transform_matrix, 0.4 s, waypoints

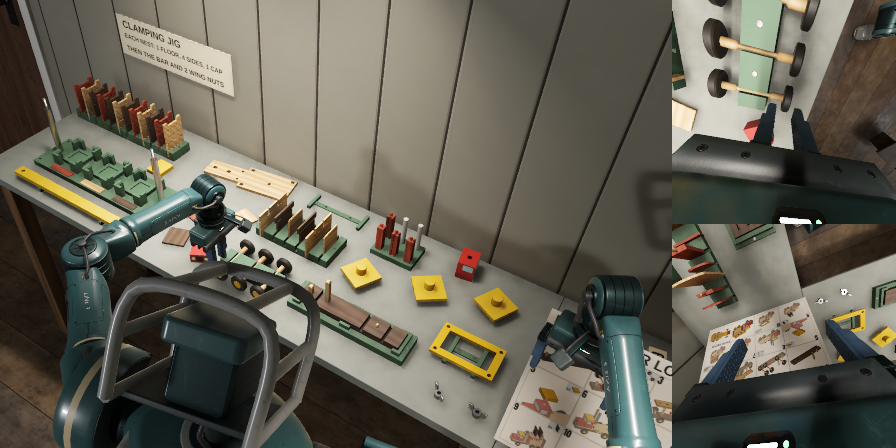R 363 -446 1118, 1 0 -100, 29 96 0, 110. L 571 340 877, 1 -1 -100, -98 18 -1, 23. Base. Camera -320 -273 1983, 69 24 -68, 37 -93 4
right matrix: -0.957 0.289 0.010 0.363 0.289 0.957 0.002 -0.446 -0.009 0.005 -1.000 1.118; gripper: 0.110
left matrix: -0.185 -0.983 0.010 0.571 -0.983 0.185 -0.008 0.340 0.005 -0.012 -1.000 0.877; gripper: 0.023
base: 0.000 0.000 0.000

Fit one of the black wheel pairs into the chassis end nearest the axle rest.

right matrix: -0.957 0.289 0.011 0.363 0.289 0.957 0.000 -0.446 -0.010 0.003 -1.000 1.118
left matrix: -0.185 -0.983 0.001 0.568 -0.983 0.185 0.001 0.337 -0.001 -0.001 -1.000 0.845
